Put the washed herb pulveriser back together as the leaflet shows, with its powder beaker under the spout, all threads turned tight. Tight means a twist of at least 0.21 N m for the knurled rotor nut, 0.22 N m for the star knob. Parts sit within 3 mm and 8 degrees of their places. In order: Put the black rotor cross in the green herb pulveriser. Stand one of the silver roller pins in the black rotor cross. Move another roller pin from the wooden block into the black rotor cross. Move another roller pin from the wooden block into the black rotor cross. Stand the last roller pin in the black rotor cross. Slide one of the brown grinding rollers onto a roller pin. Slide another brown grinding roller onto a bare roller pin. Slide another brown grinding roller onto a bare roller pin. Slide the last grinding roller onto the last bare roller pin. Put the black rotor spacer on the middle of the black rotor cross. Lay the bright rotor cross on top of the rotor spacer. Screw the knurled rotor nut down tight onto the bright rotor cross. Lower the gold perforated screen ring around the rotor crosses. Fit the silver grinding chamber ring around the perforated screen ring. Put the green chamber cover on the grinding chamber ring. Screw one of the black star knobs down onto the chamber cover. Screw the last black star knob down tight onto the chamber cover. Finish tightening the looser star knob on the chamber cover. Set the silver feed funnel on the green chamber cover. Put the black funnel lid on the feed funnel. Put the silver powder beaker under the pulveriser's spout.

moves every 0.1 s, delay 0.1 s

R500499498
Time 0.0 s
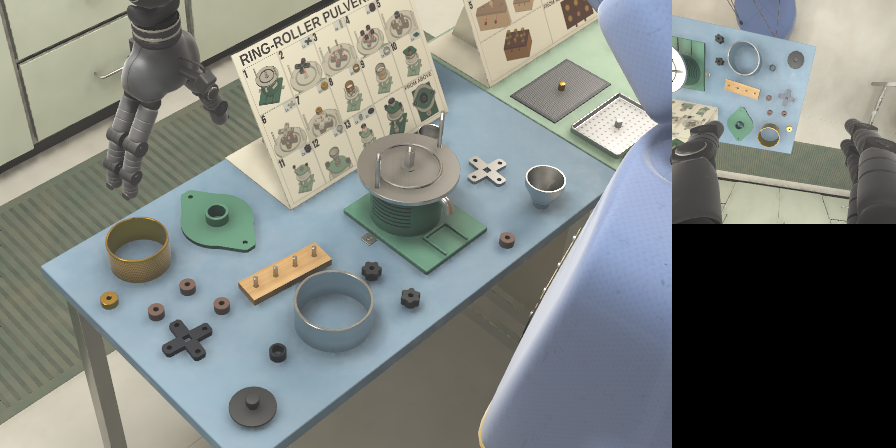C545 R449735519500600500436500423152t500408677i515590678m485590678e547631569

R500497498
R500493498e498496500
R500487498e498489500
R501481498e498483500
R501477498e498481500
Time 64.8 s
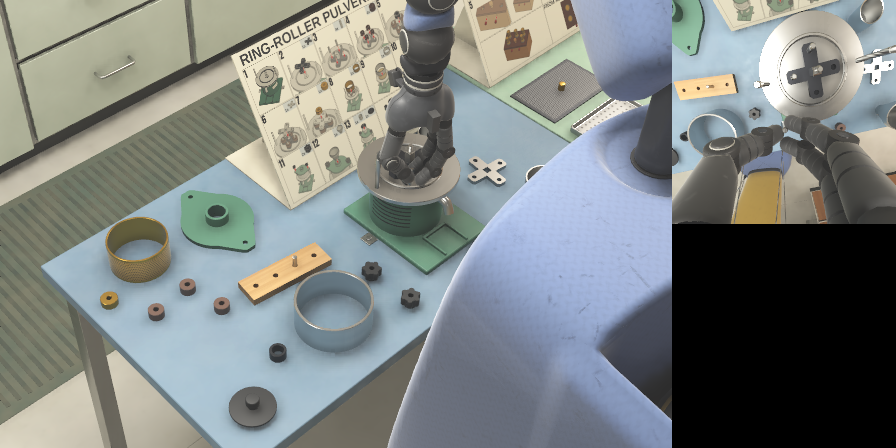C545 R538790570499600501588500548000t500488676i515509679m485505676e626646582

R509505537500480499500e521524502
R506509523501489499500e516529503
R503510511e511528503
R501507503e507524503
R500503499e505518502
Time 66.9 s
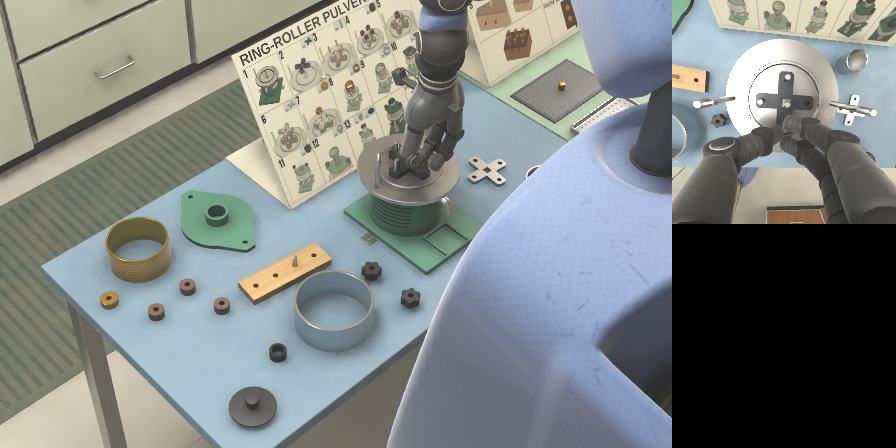C545 R544798583500599510573493568000t500488676i515509678m485505676e638661582

R500501498
R500500498
R500500499
R500501499
R500502498
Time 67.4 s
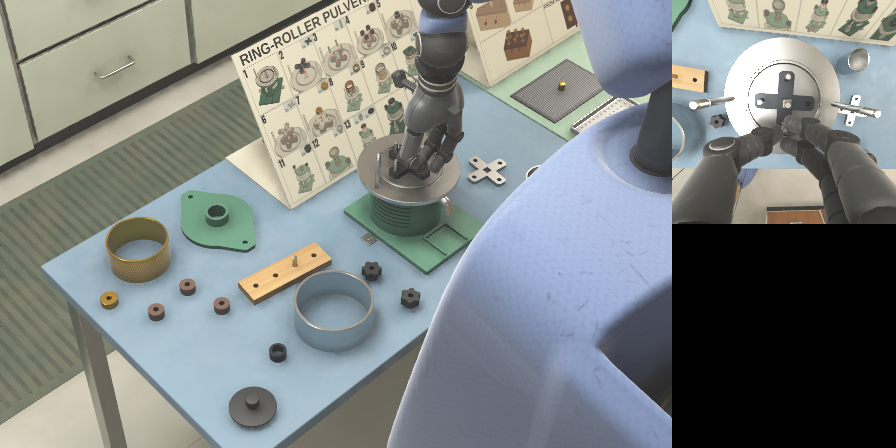C545 R544800583500599510573493568000t500488676i515509678m485505676e638661583

R499501498
hold
R500499499
hold
hold
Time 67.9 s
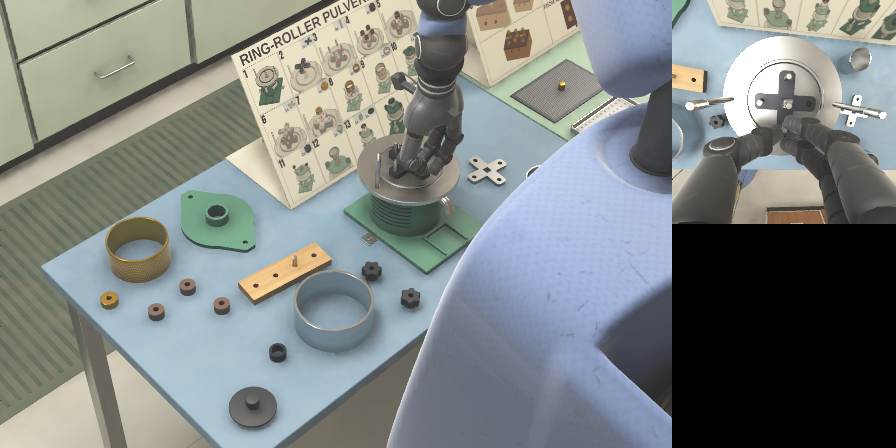C545 R544800583500599510573493568000t500488676i515509678m485505676e638662583

Rt500503499i500494498
Rt500501500i500498499
Rt500499500i500501500m500501500
Rt500498500i500502500m500503500
Rt500497499i500503499m500504500
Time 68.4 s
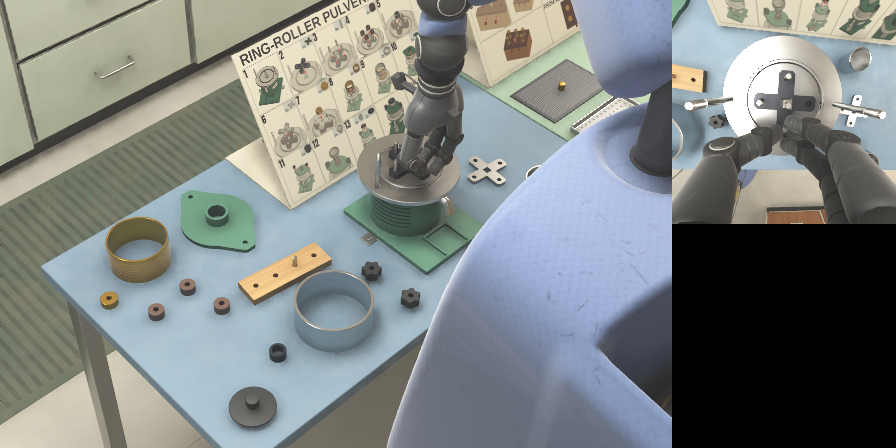C545 R544800583500599510573493568000t500487676i515511679m485506676e638662583

Rt500496499i500504499m500505500
Rt500490500i500511499m500511501
Rt500492501i500509500m500511502
Rm500509502
Rm500505502
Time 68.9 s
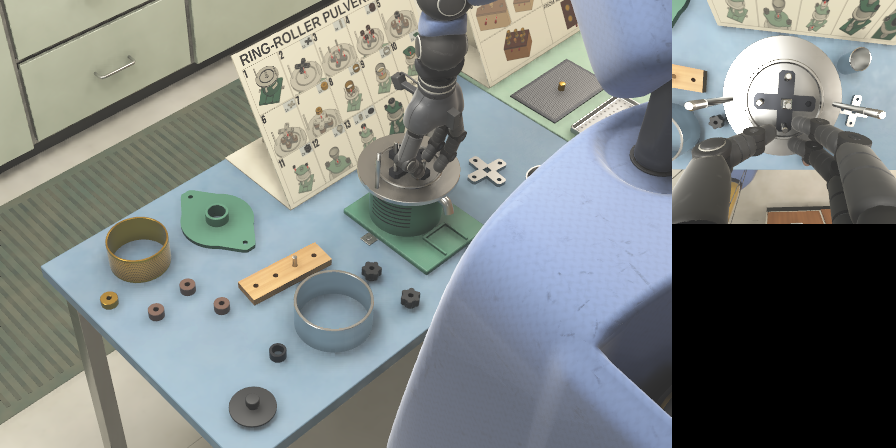C545 R544800583500599510573493568016t500479676i515519677m485516677e638662583

hold
Rm500502500
R500497498
R500493498
R499488497
R495482492500502500500
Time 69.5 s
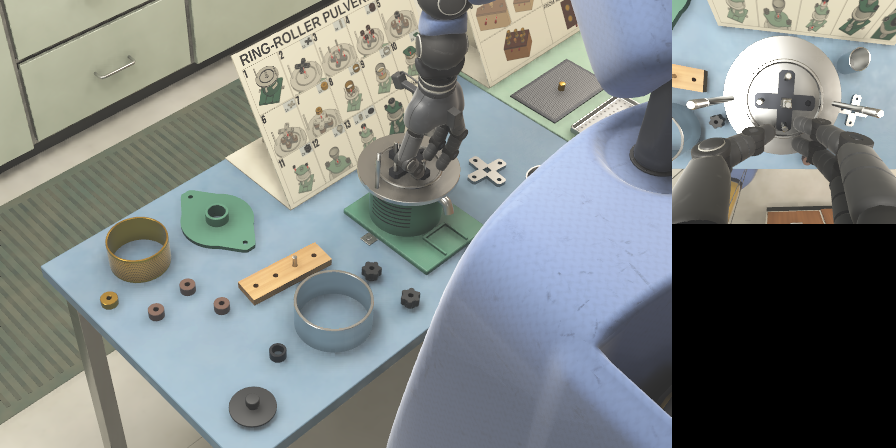C545 R544800583500599510573493568021t500477676i515521678m485521678e638662583

R489480483500506500500
R481484470499516500500
R475491460498527500500
R471498457498533500500
R468501457498535500500
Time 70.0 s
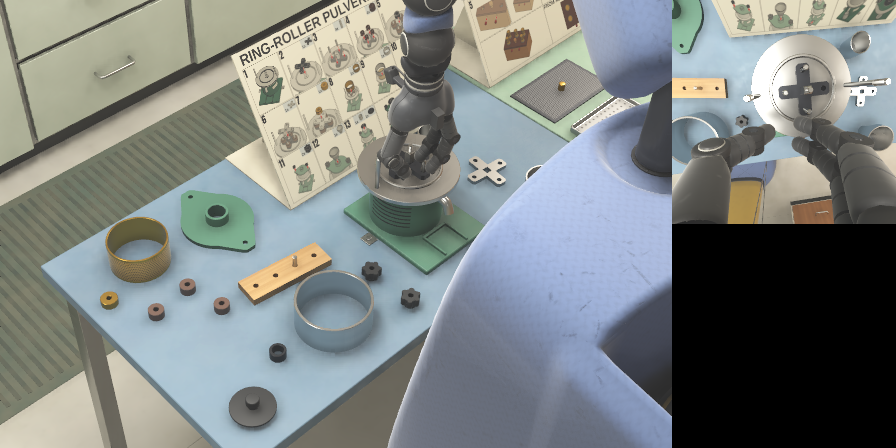C545 R539792574501600509584494554022t500477676i515521678m485522678e629659584

R462507460498537501500
R455515467498540502500
R450524479498541502500e450528500
R448529493498541502500e455531498
R449532501499540503500e462534497
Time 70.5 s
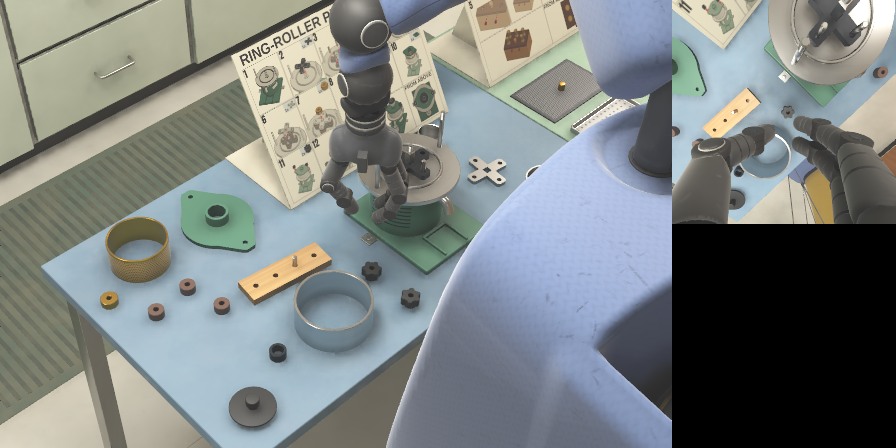C545 R515799553504600503598497479022t500477676i515521678m485522678e602669585

R452532504499539503500e468535496
R459530503500534503500e474533495
R467527503501527503500e481530495
R477520503501518503500e485521495
R488519500
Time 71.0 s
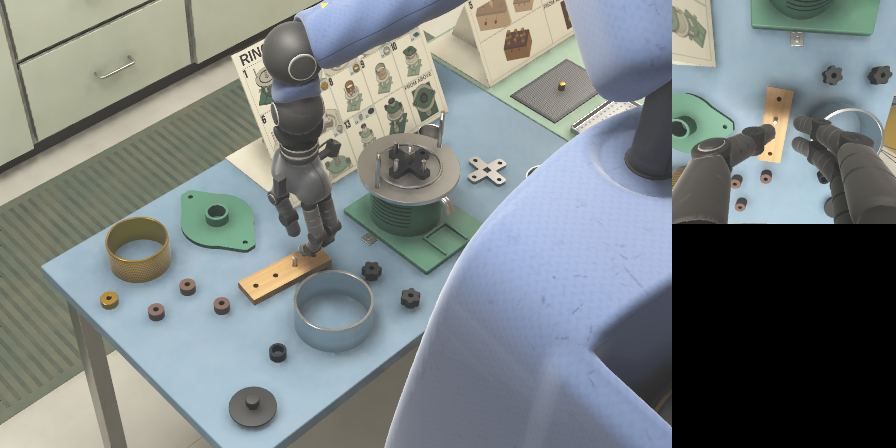C545 R490816555501600499564499423022t500477676i515521678m485522678e583685582

R495511501
R499506500
hold
R500500499501500500500
hold
